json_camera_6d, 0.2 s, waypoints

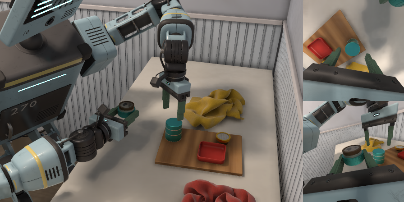R -78 34 1099, 53 -42 74, 85 26 -46, 55. L 71 32 1133, -1 87 50, -50 -44 75, 75. Base. Camera 719, 1 -86 -50
{"right": {"position": [-0.078, 0.034, 1.099], "rotation": [-0.003, -0.868, -0.496, 0.849, 0.261, -0.460], "gripper": 0.055}, "left": {"position": [0.071, 0.032, 1.133], "rotation": [-0.864, 0.240, -0.443, -0.504, -0.435, 0.746], "gripper": 0.075}, "base": [0.000, 0.000, 0.000]}

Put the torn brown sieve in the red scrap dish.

{"right": {"position": [-0.078, 0.034, 1.099], "rotation": [-0.003, -0.868, -0.496, 0.848, 0.261, -0.461], "gripper": 0.044}, "left": {"position": [0.042, -0.010, 1.101], "rotation": [-0.864, 0.241, -0.442, -0.504, -0.439, 0.744], "gripper": 0.075}, "base": [0.000, 0.000, 0.000]}
